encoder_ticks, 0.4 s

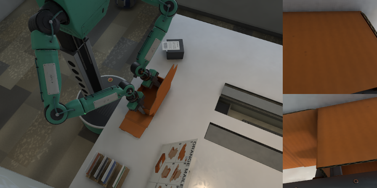R joints 34 44 -72 107 19 -67 68, 538 -206 18, 49 0 -87, -1 100 0, 2. L joints 71 3 -123 89 35 -82 104, 544 -5 20, 59 24 -77, 2 95 31, 0. Torso joints 864. Base. Camera 844 -704 1218, -27 43 -86, 87 49 -3
2440,2546,1230,3265,2265,1286,2825,2,2861,2081,644,3062,2442,1119,3229,0,864,0,0,2048

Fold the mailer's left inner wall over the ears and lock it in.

2435,2545,1226,3248,2260,1306,2822,0,2848,2082,631,3049,2413,1121,3244,0,863,0,0,2048
